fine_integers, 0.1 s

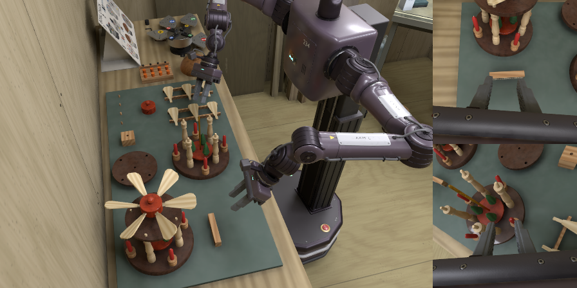R 480 -83 208, 45 40 -80, 40 -89 -22, 30. L 529 378 197, 59 -16 -79, -26 -96 0, 37. Base. Camera 810 978 1127, -24 -65 -72, -94 35 0
48038,-8293,20811,-26586,-4793,-7732,2957,52895,37828,19681,28665,-3832,9835,3739,0,0,0

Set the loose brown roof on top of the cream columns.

52324,-10513,21965,-25728,-3173,-7050,2956,52906,37894,19646,28669,-3823,9825,3739,-16,-1,1
